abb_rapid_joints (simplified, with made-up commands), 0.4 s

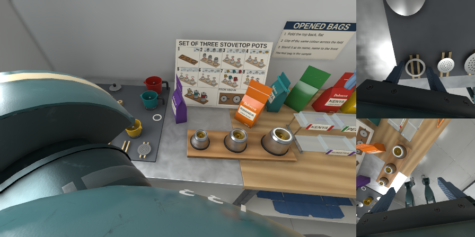R joints 121 17 -99 77 -62 97 -121, 478 -54 376, 0 0 -100, 0 -100 0, 110. L joints 68 131 -121 88 -67 44 -34, -21 666 29, 1 1 -100, 38 -92 0, 58. Torso joints 389. Base. Head 45 47. Camera 86 56 537, 48 48 -73, 71 -71 0
T_ROB_R: MoveAbsJ [120.7,16.9,-98.7,76.7,-61.6,97.4,-120.7], v10, fine, tool0;
T_ROB_R: g_MoveTo 110.0;
T_ROB_L: MoveAbsJ [68.0,130.8,-120.9,88.4,-67.4,43.7,-33.8], v10, fine, tool0;
T_ROB_L: g_MoveTo 58.1;
Set_torso [389.1];
Set_base [0.0,0.0,0.0];
Set_head [45.0,46.9];

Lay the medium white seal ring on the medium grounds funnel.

T_ROB_L: g_MoveTo 44.3;
Set_base [-0.1,0.1,0.0];
